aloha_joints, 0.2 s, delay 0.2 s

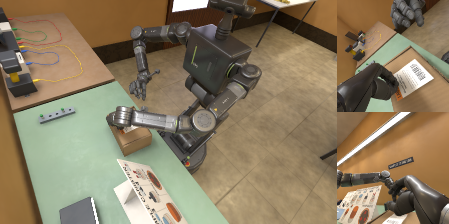R joints 50 60 -93 121 86 43 7, 397 -71 1002, 36 90 -24, 66 -7 74, 17, tips 15 30 124, 24 62 125, 6 63 125, -10 40 66, -22 39 60. L joints 75 11 -74 54 98 -71 -57, 551 -15 914, 0 5 -100, 5 100 5, 0, tips 15 -42 123, 24 -49 125, 5 -50 124, -10 -42 60, -21 -40 54. Torso joints 319. Base. Camera 744 467 1648, -48 -45 -76, -79 60 14
[1.312, 0.188, -1.283, 0.947, 1.704, -1.234, -0.990, 0.00, 0.015, -0.042, 0.123, 0.024, -0.049, 0.125, 0.005, -0.050, 0.124, -0.010, -0.042, 0.060, -0.021, -0.040, 0.054, 0.874, 1.055, -1.617, 2.110, 1.495, 0.744, 0.117, 0.18, 0.015, 0.030, 0.124, 0.024, 0.062, 0.125, 0.006, 0.063, 0.125, -0.010, 0.040, 0.066, -0.022, 0.039, 0.060, 0.319, 0.000, 0.000, 0.000]

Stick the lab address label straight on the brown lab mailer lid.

[1.308, 0.187, -1.286, 0.942, 1.700, -1.232, -0.995, 0.00, 0.015, -0.045, 0.123, 0.024, -0.049, 0.125, 0.005, -0.049, 0.124, -0.010, -0.042, 0.060, -0.021, -0.040, 0.055, 0.876, 1.063, -1.617, 2.114, 1.484, 0.745, 0.132, 0.18, 0.016, 0.031, 0.124, 0.024, 0.062, 0.125, 0.006, 0.063, 0.125, -0.010, 0.040, 0.065, -0.021, 0.039, 0.060, 0.319, 0.000, 0.000, 0.000]
